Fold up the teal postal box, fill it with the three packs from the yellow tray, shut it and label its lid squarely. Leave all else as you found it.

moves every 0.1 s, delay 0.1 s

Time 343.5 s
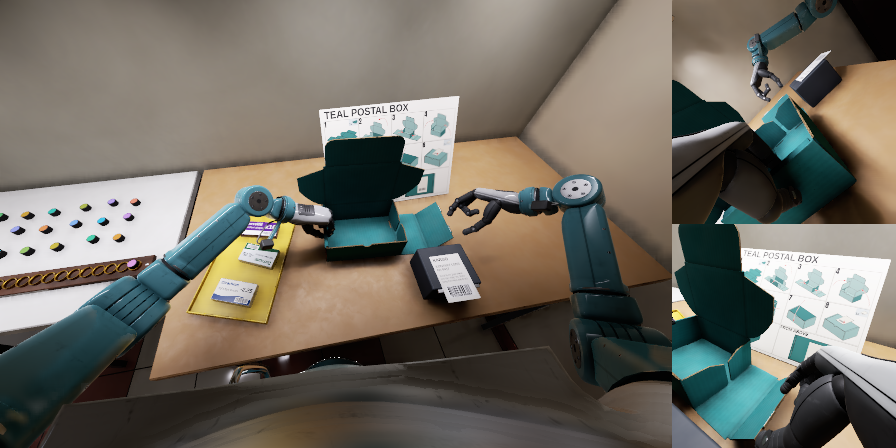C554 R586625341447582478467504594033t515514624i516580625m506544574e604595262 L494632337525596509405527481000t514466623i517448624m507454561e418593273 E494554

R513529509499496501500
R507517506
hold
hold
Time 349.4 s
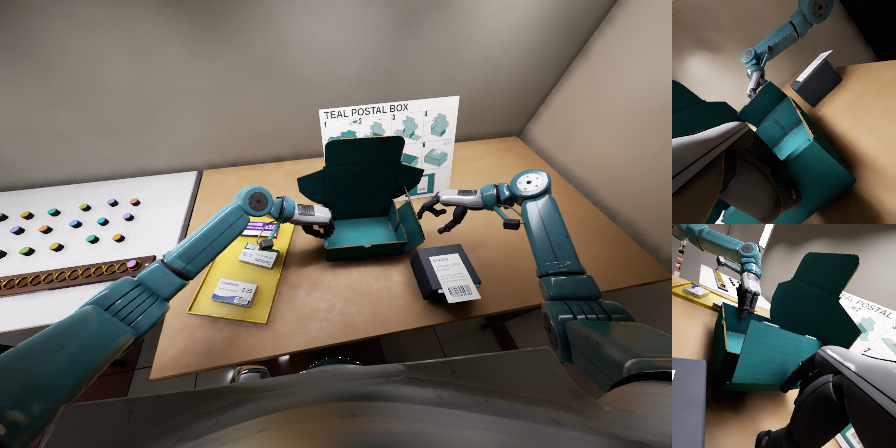C554 R566626344468594492417475550034t515514624i516581625m506544574e598596269 L494632336525596509406527481000t514466623i517448624m507454561e418593272 E494554

R496498501i500501500
Ri499501500
hold
hold
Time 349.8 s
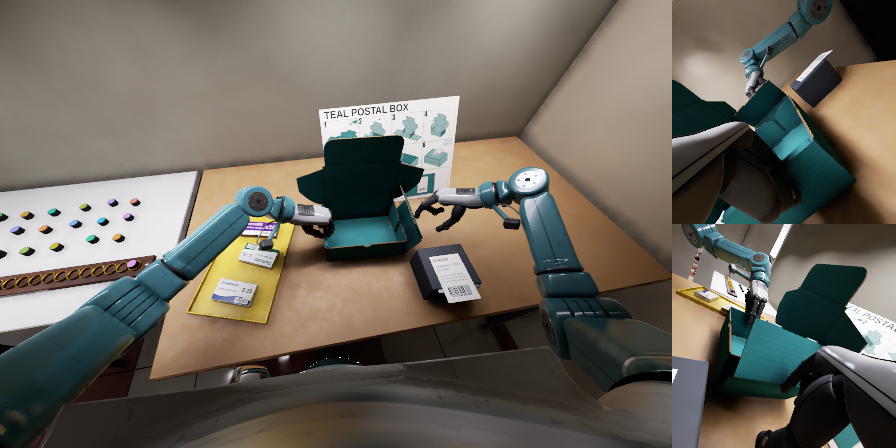C554 R565626344467594493416475548034t515514624i515581625m506544574e598596269 L494632336525596509406527481000t514466623i517448624m507454561e418593272 E494554

R495499502504495503500i500501500
R489497503508489505500
R485496503510487507500i500501500
R485497503510486508500
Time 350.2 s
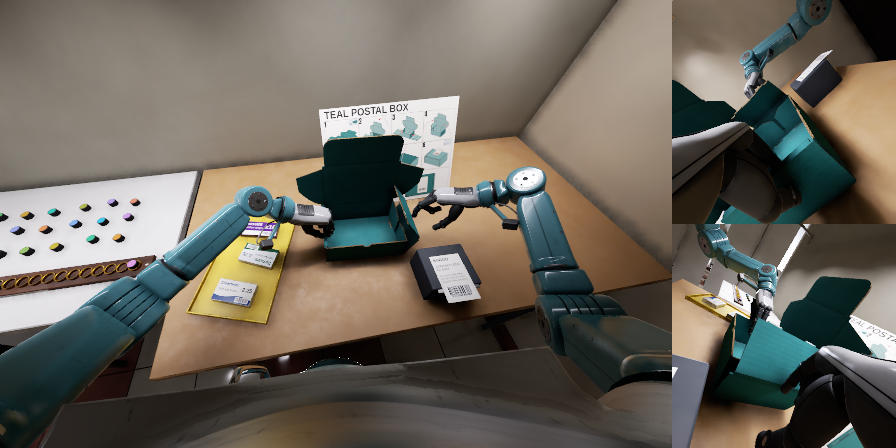C554 R561624344462592497413465534033t515513624i515580625m506544574e596596271 L494632336525596509406527481000t514466623i517448624m507454561e418593272 E494554

R484499503509486509500i500501500
R483501503507486510500
R482502502507486511500
R482502502507487510500
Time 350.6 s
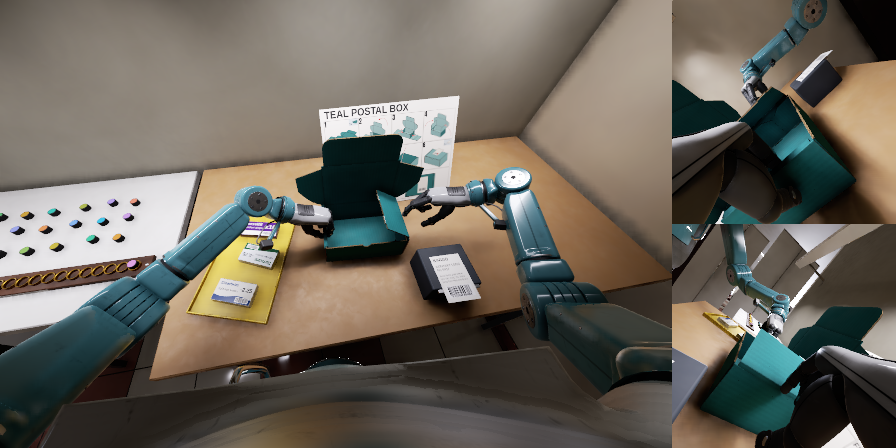C554 R553623345447585499415448508031t515514624i515575625m506544574e591595278 L493632336525596509406527481000t514466623i517448624m507454561e417593272 E494554

R479500501505487507500
R475497500503487502500i500510501
R472497499502489495500i500517502
R471501498501492490500i499526504
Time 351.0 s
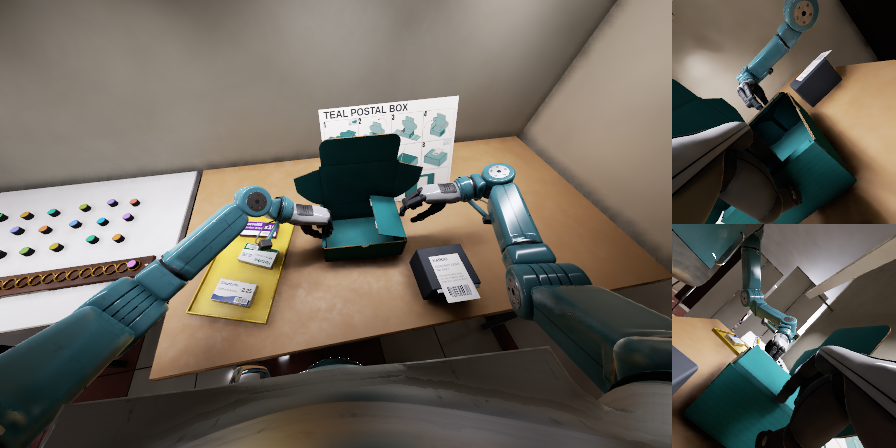C554 R547621346446584496416446493022t515514624i517558620m506544574e587593284 L493632336525596509406526480000t514466623i517449624m507454560e417593272 E494554

R475511498500495487500i498535505
R479519499501498484500i497538505
R492516501502500483500i499512499
R497510501502500484500t500509499i500495500m500500499
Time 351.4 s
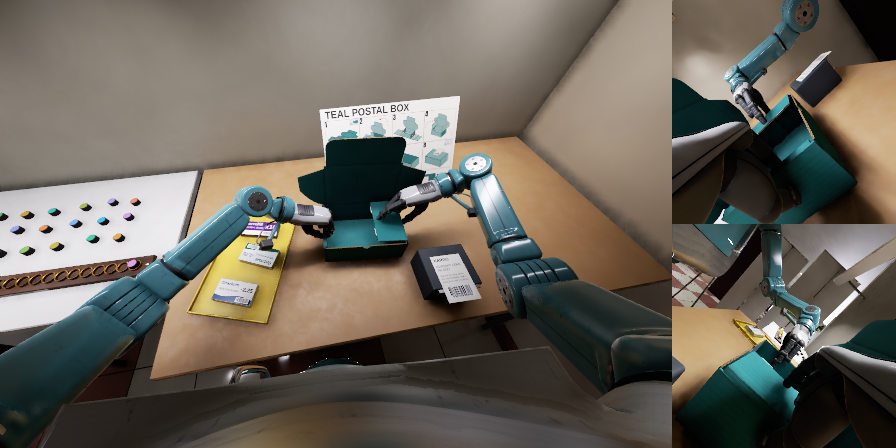C554 R540626345466594496407465488040t515513624i515594625m506544574e585594284 L494632336525596509406526481000t514466623i517449624m507454561e418593272 E494554

R498505501501500490500t500508499i500488500m500500498
R499502501t501509499i501487500m500500497
Rt500507500i500493500
Rt500508499
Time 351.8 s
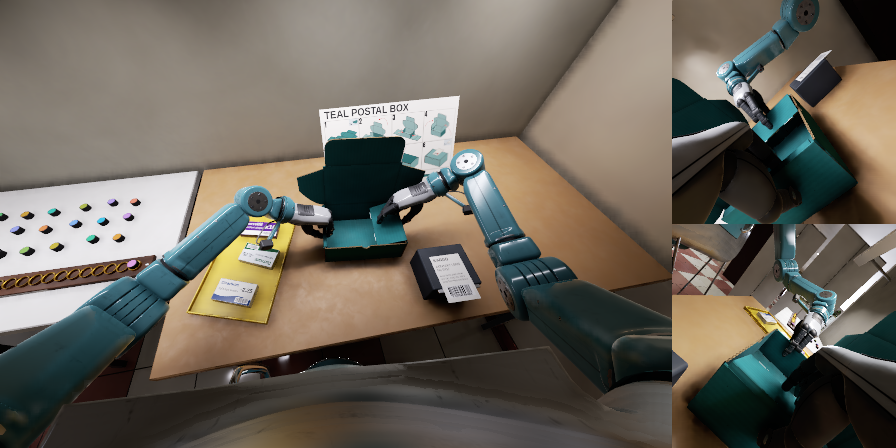C554 R540627345474597497404474488031t515517624i515583625m506544571e585593284 L493632336525596509405526481000t514466623i517449624m507454561e417593272 E494554

hold
R498502500500501498500t501508499
R495504497500502492500
R493506495501502487500
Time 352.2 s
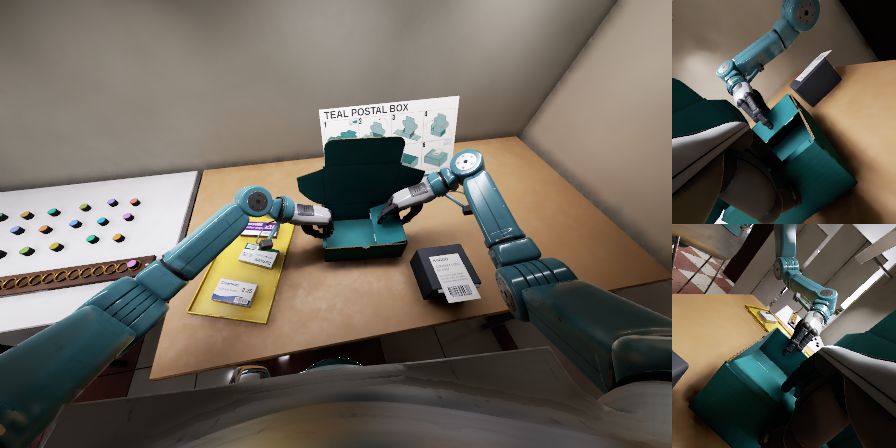C554 R540628344479598498403479489031t514517624i515583625m506544571e585594284 L493632336525596509405526481000t514467623i517449624m507454561e417593272 E494554

R494506496501501486500
R496506498500501488500t504510499i500498500
R498506500500500490500t505512499i501497500m500500499
R499505500500500491500t505513499i500497500
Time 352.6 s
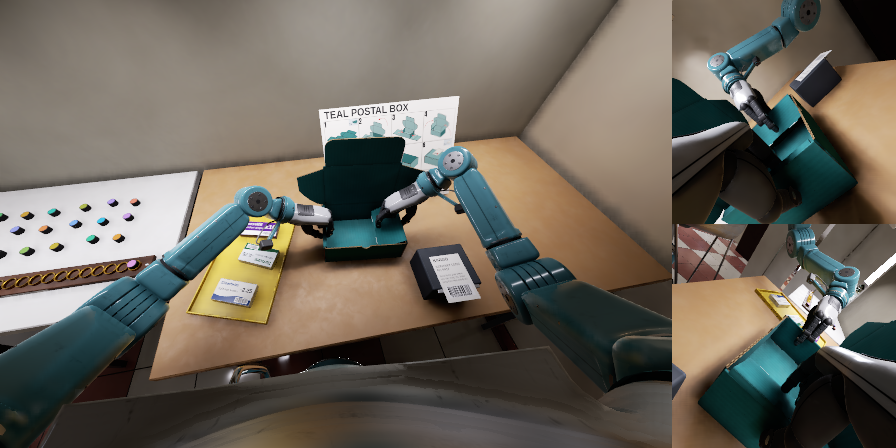C554 R540630344499600500400499490029t513518624i515581625m506544571e585594284 L493632336525596509405526481000t514466623i517449624m507454561e417593272 E494554

R500504500500500493500t504513498i500497500
R501504500500500496500t504513498i500496500m500500499
R501503500500500498500t505517497i501491499
R502502500499500500500t504517497i501489499m500500499
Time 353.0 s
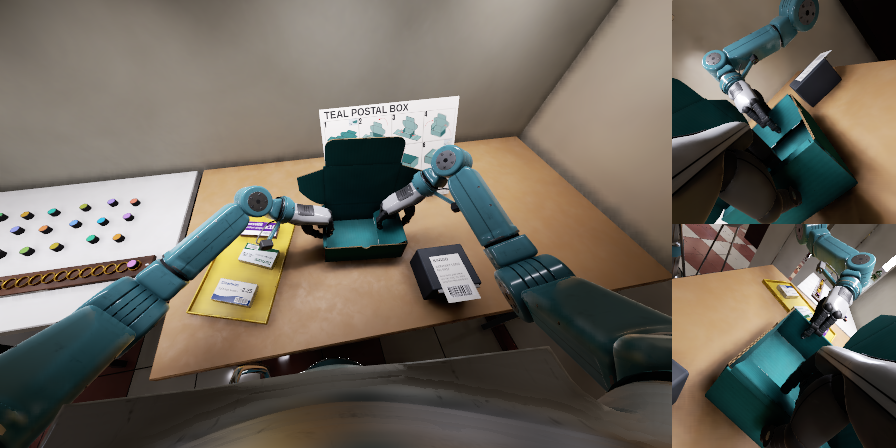C554 R541630344505600501401505490024t514522624i515579625m506544570e585593285 L493632336525596509405526481000t514466623i517449624m507454561e417593272 E494554

R502502500499500503500t504518497i501489499m500500499
R502502500499500505500t504519496i500490499
R502501500499500506500t504520495i500490498m500500499
R502501500499500507500t505521495i501490498
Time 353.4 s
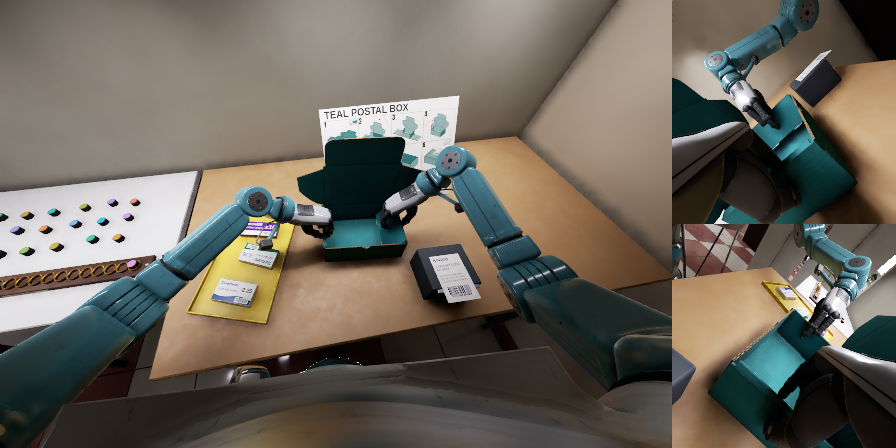C554 R542630344500600500400500490013t514528623i515569625m506544569e586593284 L493632336525596509405526481000t514466623i517449624m507454561e417593272 E494554

R502501500499500508500t505521494i502490498m500500499
R501501500499500507500t505521494i502490498
R499502499499500505500t505522493i501489497
R498502499499500503500t505523492i501489497m500500499
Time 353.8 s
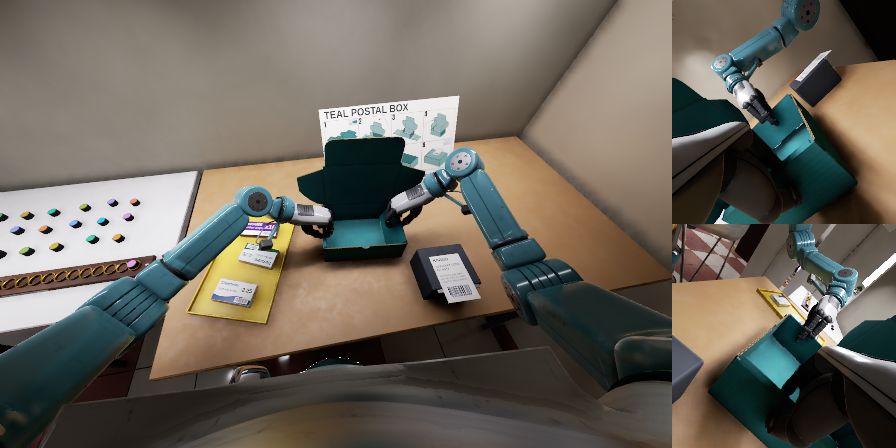C554 R543630344491600499401491491005t515533623i517563623m506544568e587594283 L493632336525596509405526481000t514467623i517449624m507454561e417593272 E494554

Rt505523491
R497501500t505524491i501491498
Rt505524490i501490497
Rt505525490i501489496m500501499
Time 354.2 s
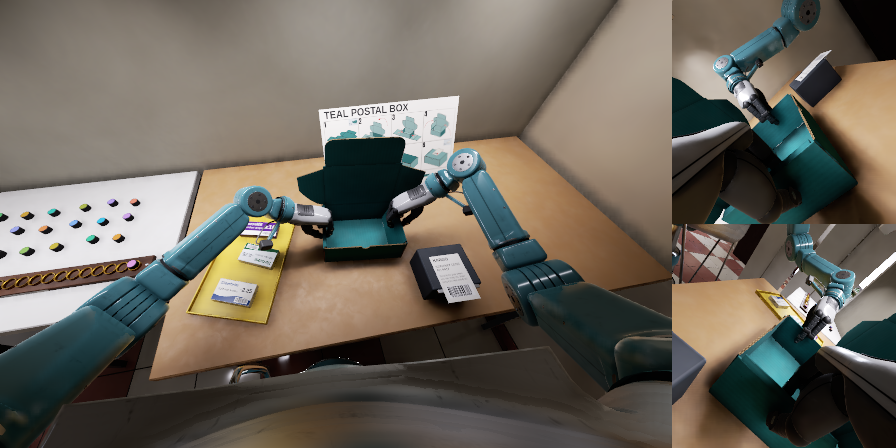C554 R544630344491600499401491491002t515536623i516561624m506543567e587594283 L493632336525596509405526481000t514467623i517449624m507454561e417593272 E494554

Rt506525489i502488495
Rt506526488i502487495
Rt506527488i502487495
Rt506527487i502486494m500500499
